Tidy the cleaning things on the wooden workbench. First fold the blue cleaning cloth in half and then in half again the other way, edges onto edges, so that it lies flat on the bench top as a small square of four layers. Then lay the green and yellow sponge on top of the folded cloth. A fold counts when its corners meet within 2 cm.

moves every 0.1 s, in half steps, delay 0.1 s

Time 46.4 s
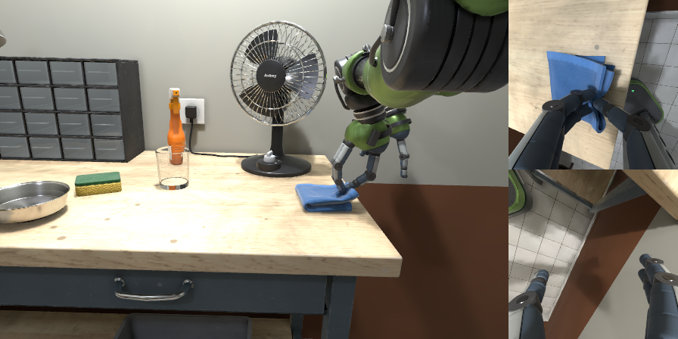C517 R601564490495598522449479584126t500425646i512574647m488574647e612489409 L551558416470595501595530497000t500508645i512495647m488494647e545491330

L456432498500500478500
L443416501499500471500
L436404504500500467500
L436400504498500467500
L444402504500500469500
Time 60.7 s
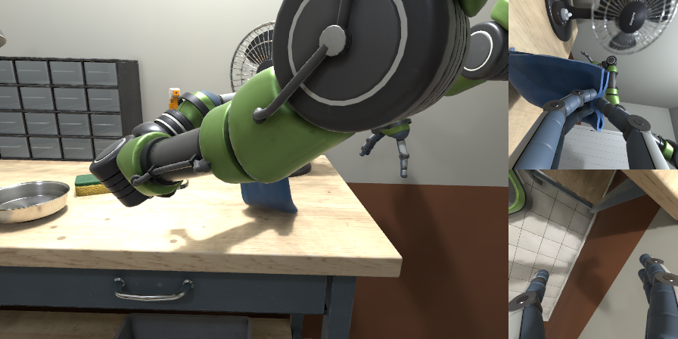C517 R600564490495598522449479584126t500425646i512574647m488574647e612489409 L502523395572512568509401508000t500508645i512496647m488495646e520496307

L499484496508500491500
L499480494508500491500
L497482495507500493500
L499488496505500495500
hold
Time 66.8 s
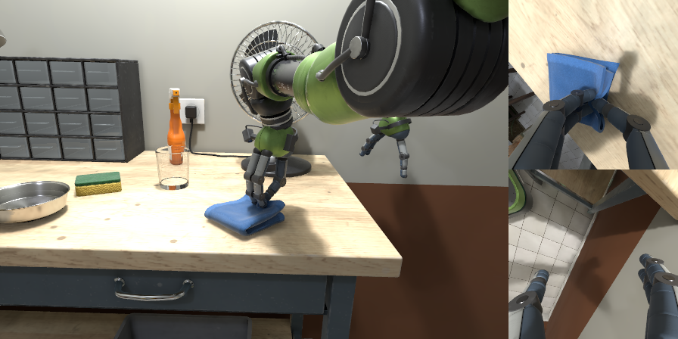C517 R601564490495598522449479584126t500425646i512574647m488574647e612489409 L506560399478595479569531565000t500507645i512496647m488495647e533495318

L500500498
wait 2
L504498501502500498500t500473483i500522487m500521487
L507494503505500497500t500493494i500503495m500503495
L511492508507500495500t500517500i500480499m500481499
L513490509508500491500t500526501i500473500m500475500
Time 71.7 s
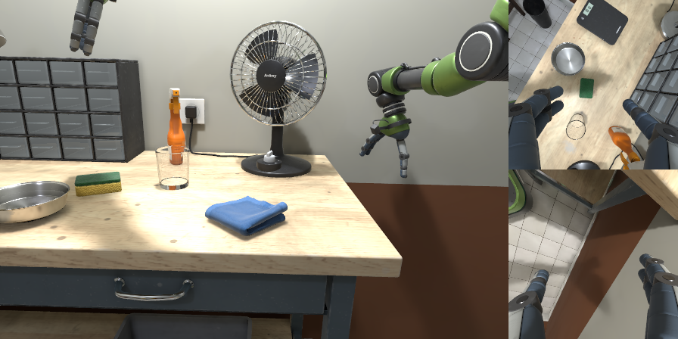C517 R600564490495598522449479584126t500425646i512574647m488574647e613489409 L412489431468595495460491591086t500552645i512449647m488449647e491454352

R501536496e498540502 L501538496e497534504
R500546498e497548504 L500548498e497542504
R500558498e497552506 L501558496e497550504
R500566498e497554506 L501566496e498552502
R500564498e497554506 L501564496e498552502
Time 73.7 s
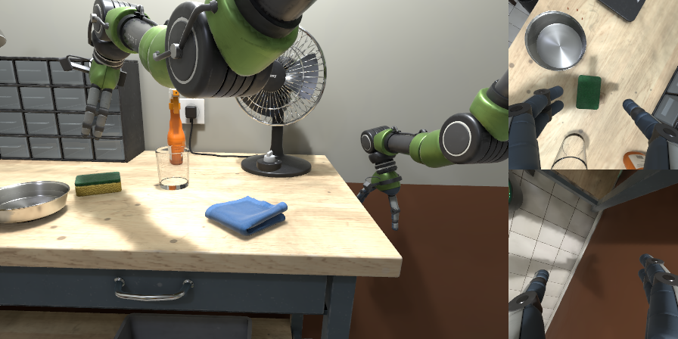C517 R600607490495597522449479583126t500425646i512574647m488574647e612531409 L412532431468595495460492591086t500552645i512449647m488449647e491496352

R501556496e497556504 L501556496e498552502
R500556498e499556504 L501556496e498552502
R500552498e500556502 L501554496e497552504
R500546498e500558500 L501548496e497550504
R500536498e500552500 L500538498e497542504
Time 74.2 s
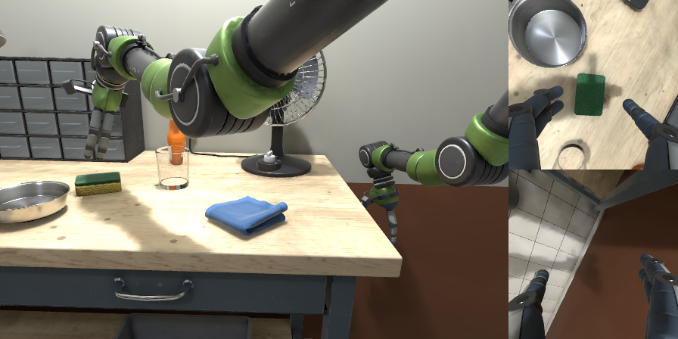C517 R600619490495597522449479583126t500425646i512574647m488574647e612542409 L412544431468595495460492591086t500552645i512449647m488449647e491508352

R500524498e500536500 L500524498e497528504
R500512498
hold
hold
hold
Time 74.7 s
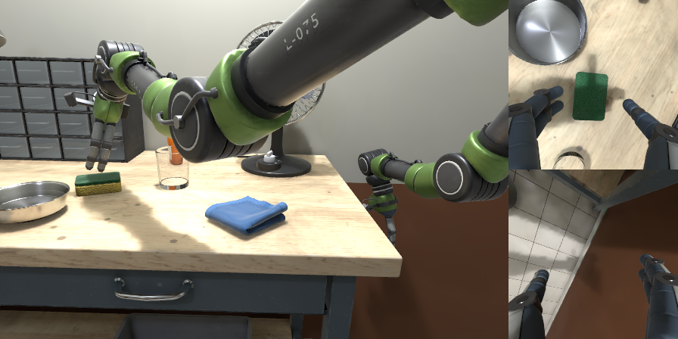C517 R600624490495597522449479583126t500425646i512574647m488574647e613549409 L412549431468595495460491591086t500552645i512449647m488449647e491514352

hold
L501514496
L503528496500502500500
L501546496500504500500
L501554496500504500500
L499556496
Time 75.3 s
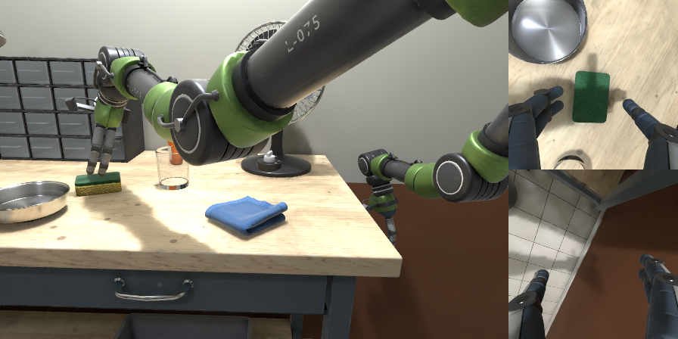C517 R601624490495598522449479584126t500425646i512574647m488574647e612549409 L412552431468595495460492591086t500552645i512449647m488449647e491515352

L499552496
L499542496
L499532496
L500518498
L500508498
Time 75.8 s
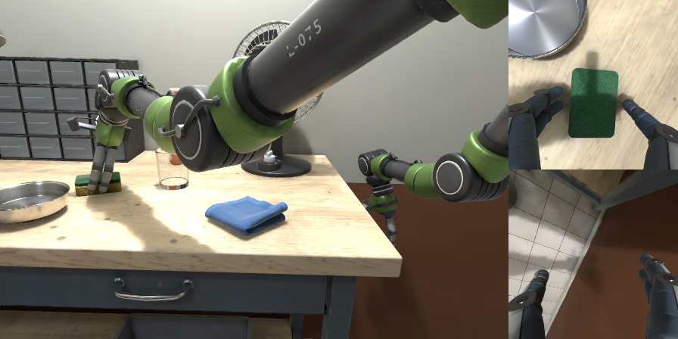C517 R601624490495598522449479584126t500425646i512574647m488574647e612549409 L412562431468595495461492592086t500552645i512449647m488449647e491516351

hold
hold
hold
Lt500491500i500508500m500508500
Lt500488500i500512500m500512500
Lt500488500m500512500
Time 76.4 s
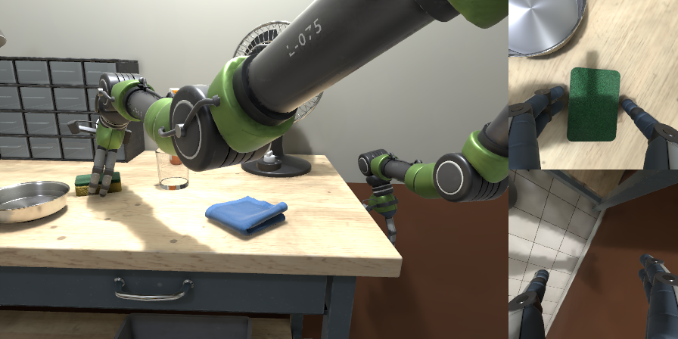C517 R601624490495598522449479584126t500425646i512574647m488574647e612549409 L411563431468595495461492592079t500548645i512453647m488452647e491516351

Lt500488500i500512500m500512500
Lt500489500i500511500m500512500
Lt500496500i500503500m500503500
Lt500495499i500504499m500504499
Lt500494499i500504499m500504499
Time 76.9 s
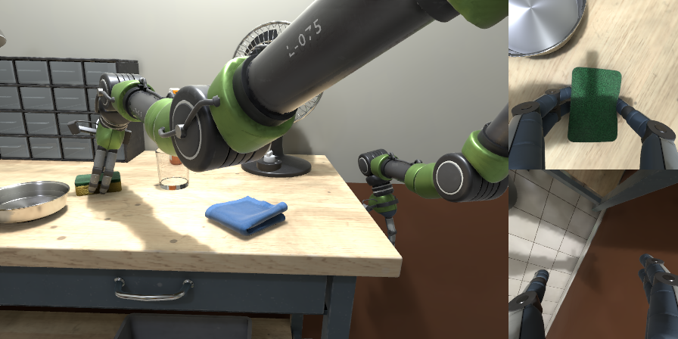C517 R601624490495598522449479584126t500425646i512574647m488574647e612549409 L411563431468595495461492592056t500537646i512464647m488464647e491516351

L501492496t500494499
L503478496
L503460496
L505440497i500504500
L507430497
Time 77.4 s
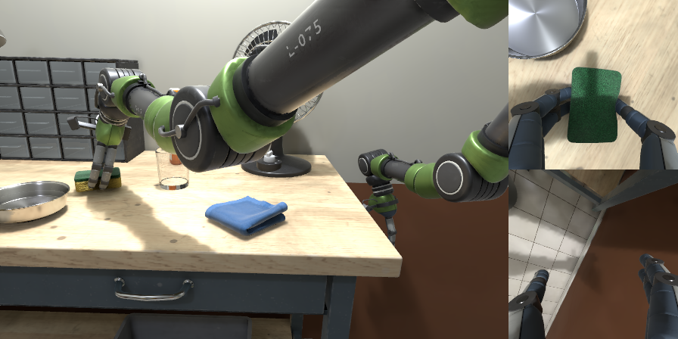C517 R600624490495598522449479584126t500425646i512574647m488574647e612549409 L412560431468595495461492592053t500534645i512465647m488465646e491516351

L506424499
L504438499
L503460496
hold
hold
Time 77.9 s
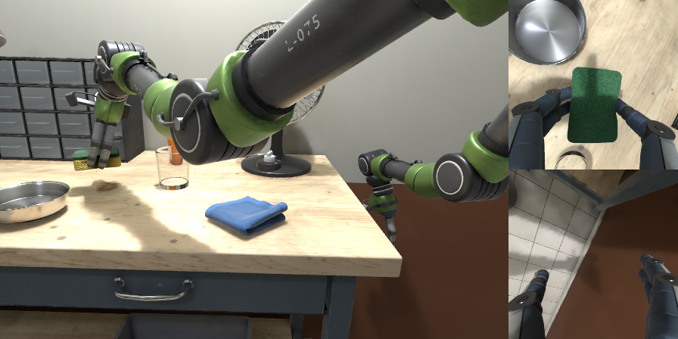C517 R601624490495598522449479584126t500425646i512574647m488574647e612549409 L412548431468595495461492592052t500534645i512465647m488465646e491515352

L500496498
hold
L503496494500502500500
L516486483500508500500
L533474466502516498500
L555458445504524499500
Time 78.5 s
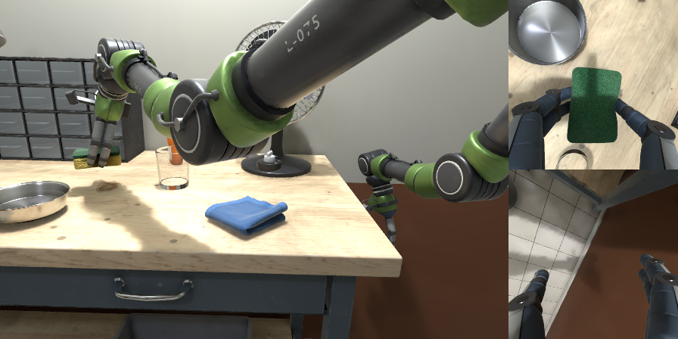C517 R601624490495598522449479584126t500425646i512574647m488574647e612549409 L413547431468595495462492592052t500534645i512465647m488465646e491515352

L576448431504534499500
L596444423506542499500
L613448418506548501500
L629460421504552501500
L638474427502556502500
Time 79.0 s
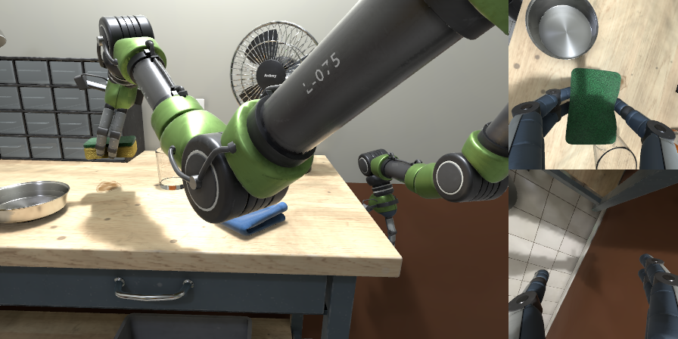C517 R601624490495598522449479584126t500425646i512574647m488574647e612549409 L428538419468595506484488598052t500534645i512465647m488465646e497530341

L645488434500556502500
L648500441498556500500
L651512447498556500500
L650522451498556500500
L649534455498556502500
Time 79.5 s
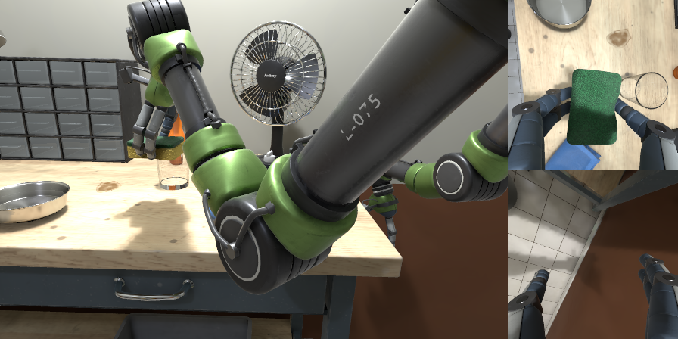C517 R601624490495598522449479584126t500425646i512574647m488574647e612549409 L456536407471594519522488597052t500534645i512465647m488465646e509544330

L648542459496556501500
L644552462496556501500
L637558467496554499500
L618562470496548499500
L599560472496542499500
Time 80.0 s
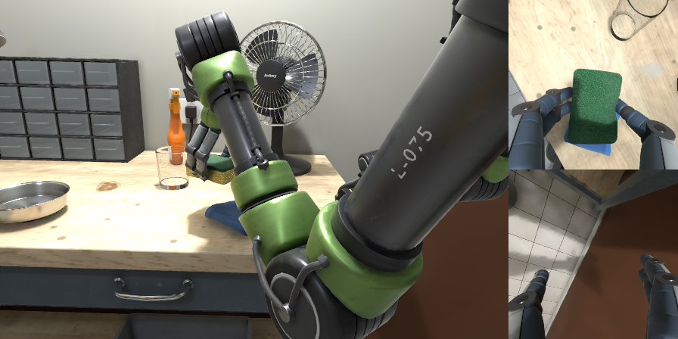C517 R601624490495598522449479584126t500425646i512574647m488574647e612549409 L485544399478594526556490582052t500534645i512465647m488465646e522553319

L576554476496534499500
L554546482496526497500
L533538488
L516532493498508498500
L505524495
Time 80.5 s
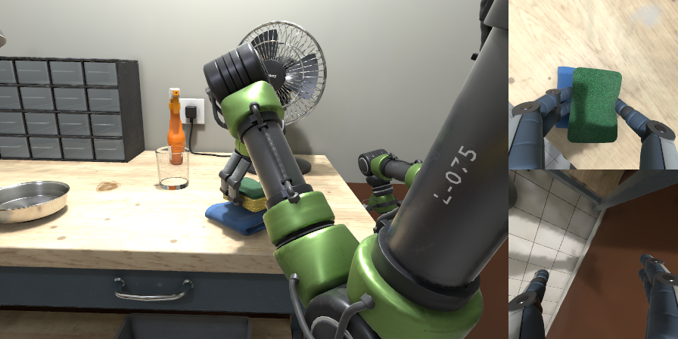C517 R601624490495598522449479584126t500425646i512574647m488574647e612549409 L500555395485595528574492567052t500534645i512465647m488465646e530557310

L503516496
hold
hold
hold
hold
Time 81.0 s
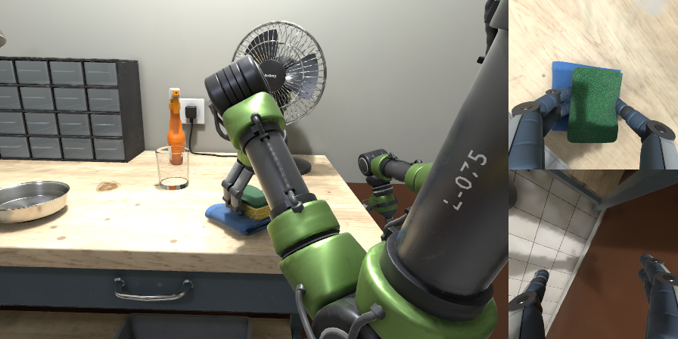C517 R601624490495598522449479584126t500425646i512574647m488574647e612549409 L501558395486595528574492566052t500534645i512465647m488465646e532557308

Lt500497500i500503500m500502500
Lt500503500i500497500m500497500
Lt500510500i500491500m500491500
Lt500512500i500490500m500490500
Lt500511500i500491499m500491500
Lt500505500i500495499m500495500
Li500498500m500498500
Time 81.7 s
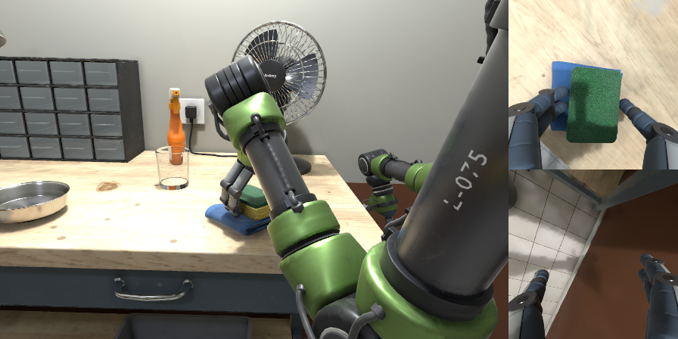C517 R601624490495598522449479584126t500425646i512574647m488574647e612549409 L501558395486595528574492566075t500547645i512455647m488455647e532557308

hold
L498494498
L498484498
L501468496
L501450494
L504432491
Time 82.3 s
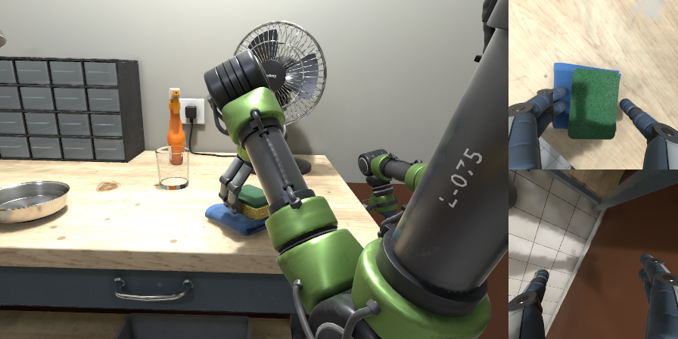C517 R601624490495598522449479584126t500425646i512574647m488574647e612549409 L501555395486595528574492566077t500548645i512454647m488454647e531557309

L505414485
L509406475504500503500
L513404466509500508500
L516416456515500509500
L517430452520502504500
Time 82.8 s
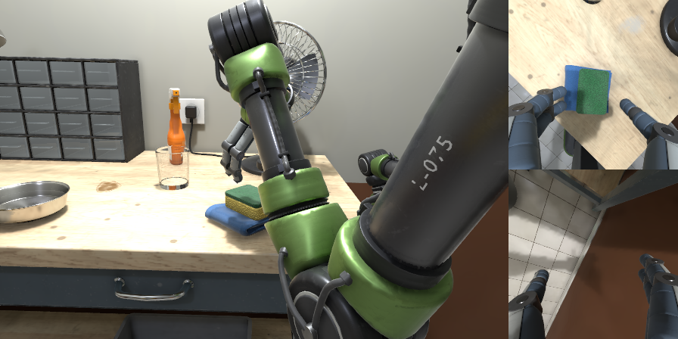C517 R601624490495598522449479584126t500425646i512574647m488574647e612549409 L502538391484594531575491566077t500548645i512454647m488454647e527555316

L514452458518504499500
L509472473
hold
hold
hold
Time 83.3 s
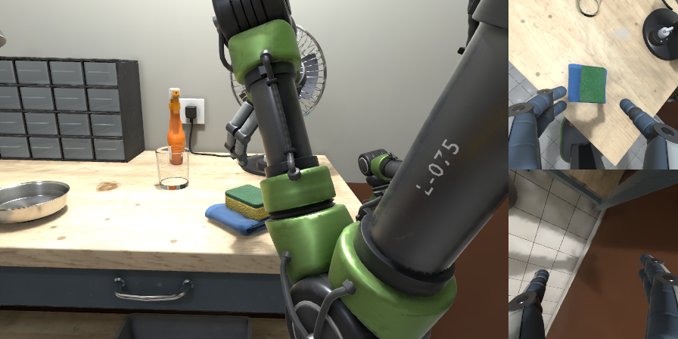C517 R601624490495598522449479584126t500425646i512574647m488574647e612549409 L505531386484590539576486564077t500548645i512454647m488454647e526555314

hold
L501498496
hold
hold
hold
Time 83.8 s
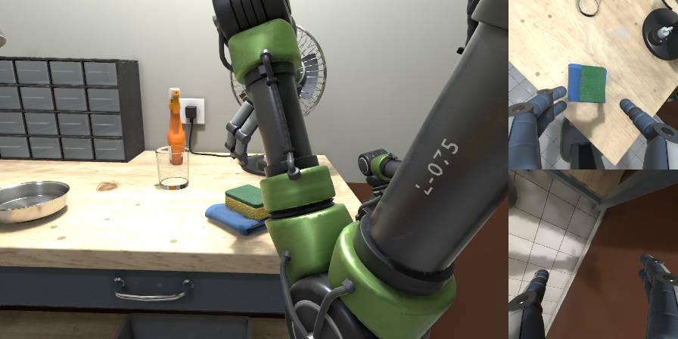C517 R601624490495597522449479584126t500425646i512574647m488574647e612549409 L505530386484590539576486564077t500548645i512454647m488454647e526555314

hold
hold
hold
hold
hold
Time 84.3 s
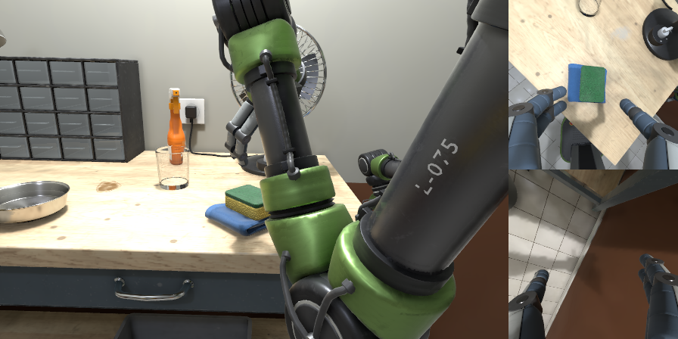C517 R601624490495598522449479584126t500425646i512574647m488574647e612549409 L505530386484590539576486564077t500548645i512454647m488454647e526555314

done
